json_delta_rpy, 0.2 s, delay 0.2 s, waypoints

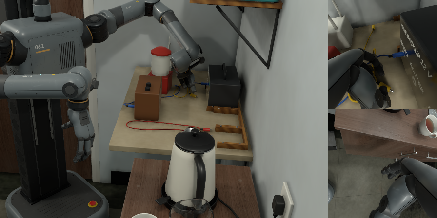R 503 -170 106, -55 -18 -82, 83 4 -56, 96, tips 17 -13 122, 29 106 124, 6 107 124, -18 107 121. L 396 532 32, 34 24 -91, 81 -58 14, 11, tips 17 -27 107, 26 -65 108, 6 -44 74, -13 -40 67. Base. Camera 1423 -713 798, -61 63 -48, 70 72 5

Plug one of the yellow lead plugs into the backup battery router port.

{"right": {"position": {"x": 0.7, "y": 0.2, "z": -0.7}, "rotation": {"roll": -0.2, "pitch": -0.1, "yaw": 0.0}, "thumb": {"thumb_x": 0.0, "thumb_y": 0.3, "thumb_z": 0.1}, "index": {"index_x": -0.4, "index_y": -0.1, "index_z": 0.2}, "middle": {"middle_x": 0.0, "middle_y": -0.3, "middle_z": 0.1}, "ring": {"ring_x": 0.0, "ring_y": 0.1, "ring_z": 0.5}}, "left": {"position": {"x": -16.7, "y": -4.3, "z": 0.5}, "rotation": {"roll": -3.8, "pitch": 1.6, "yaw": -9.1}, "grip": 0.10, "thumb": {"thumb_x": 0.0, "thumb_y": 0.0, "thumb_z": 1.0}, "index": {"index_x": 0.2, "index_y": -0.2, "index_z": 0.5}, "middle": {"middle_x": 0.0, "middle_y": 0.0, "middle_z": 1.0}, "ring": {"ring_x": 0.0, "ring_y": 0.0, "ring_z": 1.0}}}
